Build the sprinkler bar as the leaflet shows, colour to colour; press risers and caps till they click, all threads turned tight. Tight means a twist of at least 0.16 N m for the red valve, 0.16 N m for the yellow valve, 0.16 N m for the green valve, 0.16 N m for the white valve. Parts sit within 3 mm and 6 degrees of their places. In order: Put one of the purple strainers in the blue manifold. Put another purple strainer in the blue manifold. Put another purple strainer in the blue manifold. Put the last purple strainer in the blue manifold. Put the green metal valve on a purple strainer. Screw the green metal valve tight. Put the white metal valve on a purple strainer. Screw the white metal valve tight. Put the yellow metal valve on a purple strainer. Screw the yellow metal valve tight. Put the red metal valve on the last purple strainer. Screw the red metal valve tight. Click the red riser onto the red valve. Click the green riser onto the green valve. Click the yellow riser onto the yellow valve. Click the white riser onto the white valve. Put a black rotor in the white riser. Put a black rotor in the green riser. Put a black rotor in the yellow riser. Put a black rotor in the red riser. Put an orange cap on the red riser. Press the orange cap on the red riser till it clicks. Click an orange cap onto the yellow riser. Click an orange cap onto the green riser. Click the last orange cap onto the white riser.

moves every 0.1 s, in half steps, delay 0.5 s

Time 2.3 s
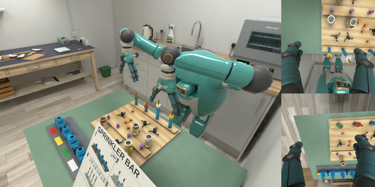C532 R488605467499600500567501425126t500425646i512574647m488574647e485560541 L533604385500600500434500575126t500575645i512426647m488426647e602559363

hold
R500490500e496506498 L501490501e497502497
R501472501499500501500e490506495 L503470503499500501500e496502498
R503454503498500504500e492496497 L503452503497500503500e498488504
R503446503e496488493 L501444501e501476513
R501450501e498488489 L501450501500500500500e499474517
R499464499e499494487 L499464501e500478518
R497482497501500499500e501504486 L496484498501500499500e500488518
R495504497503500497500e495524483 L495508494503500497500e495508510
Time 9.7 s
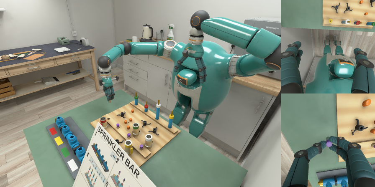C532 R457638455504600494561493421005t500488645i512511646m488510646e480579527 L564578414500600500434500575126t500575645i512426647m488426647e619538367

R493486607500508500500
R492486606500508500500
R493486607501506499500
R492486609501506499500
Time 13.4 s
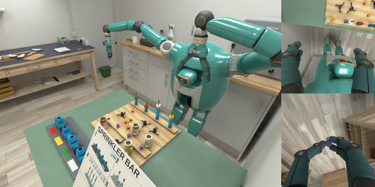C532 R432618593502600493543493410006t500487645i512510646m488510646e501550576 L571578414500600500426500567126t500575645i512426647m488426647e631538374

B495480576
B495479578
B494478579
B494478580
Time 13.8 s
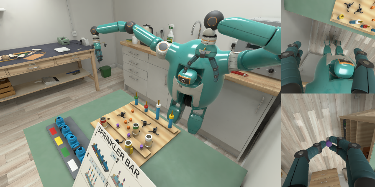C532 R412618566503600494559493420006t500487645i512510646m488510646e482550560 L581578415500600500415500553126t500575645i512426647m488426647e649538388

B495478580
B495478579
B495479577
B495481574
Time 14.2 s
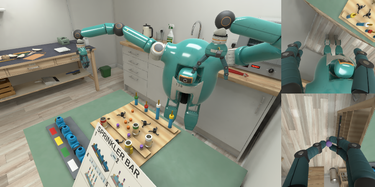C532 R396618530504600495574493434006t500487645i512510646m488510646e467550543 L593578418500600500406500534126t500575645i512426647m488426647e663538403

B495482570
B495482566
B495483560
B496485554
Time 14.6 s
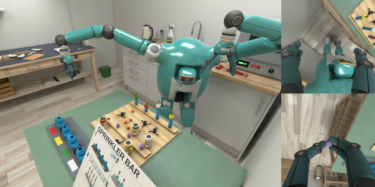C532 R386618480506600496590493457006t500487645i512510646m488510646e450550508 L606578426500600500400500507126t500575645i512426647m488426647e679538434

B496488547
B497490539
B497492532
R500500500499500499500 B498493524
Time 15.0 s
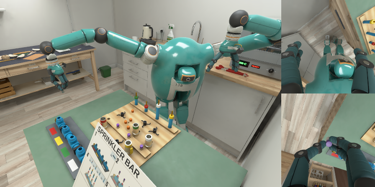C532 R388618445506600497596493474006t500487645i512510646m488510646e446550488 L615578433500600500401500488126t500575645i512426647m488426647e684538451

R500500500 B499496515
B500498507
hold
L503500500
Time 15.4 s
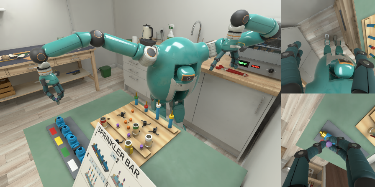C532 R395618416507600499599493490006t500487645i512510646m488510646e445550467 L620578441500600500404500472126t500575645i512426647m488426647e685538471

hold
hold
hold
hold
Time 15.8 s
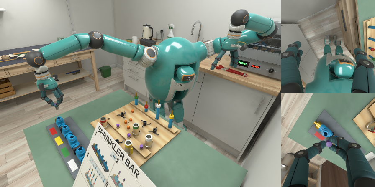C532 R397618409507600498600493494006t500487645i512510646m488510646e445550463 L621578442500600500405500468126t500575645i512426647m488426647e685538474

R497518500503500500500
R493536498505500503500
R493546495505500503500
R493546495505500503500
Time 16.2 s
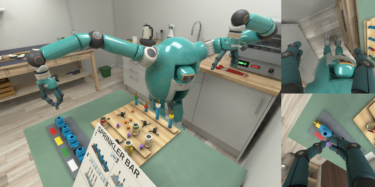C532 R397618409507600498600493494006t500487645i512510646m488510646e445550463 L621578442500600500405500468126t500575645i512426647m488426647e685538474

R495538497505500503500
R496528498504500502500
R499518501
R500512500
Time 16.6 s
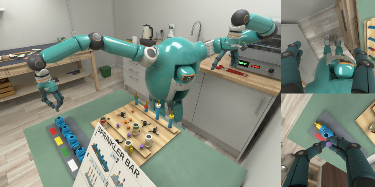C532 R396625409506600501600494494006t500487645i512510646m488510646e445553460 L621578442500600500405500468126t500575645i512426647m488426647e685538474

R500510497
R499510496
R499510499
R499510501
